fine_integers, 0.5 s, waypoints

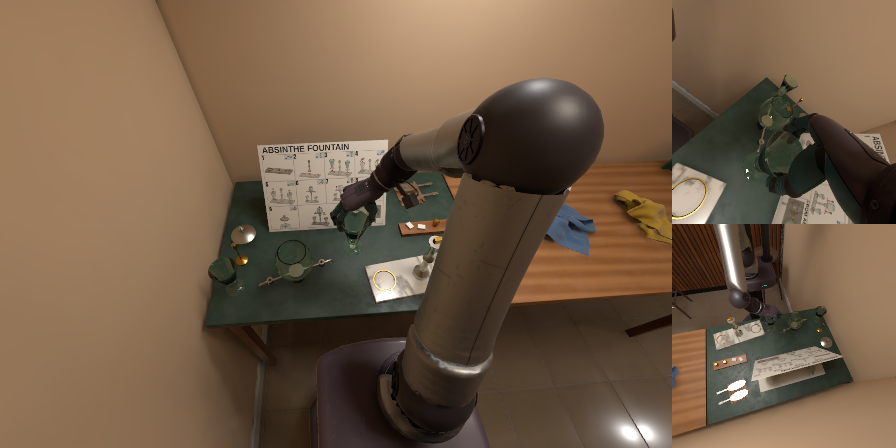R 448 62 226, 0 0 -100, -8 100 0, 60, tips 16 10 124, 24 85 125, 6 85 125, -10 43 56, -22 42 51. Base. Camera 17 148 796, 61 -5 -79, -8 -100 0
44821,6216,22612,-1179,31356,48,6006,1559,1012,12435,2413,8499,12549,626,8536,12542,-969,4305,5565,-2206,4197,5058,0,0,0

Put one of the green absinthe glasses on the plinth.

38660,-1818,17112,-3929,31179,-47,4498,1589,2462,12312,2268,7664,12533,616,7807,12448,-981,4238,5592,-2099,4027,5225,17,5,-2
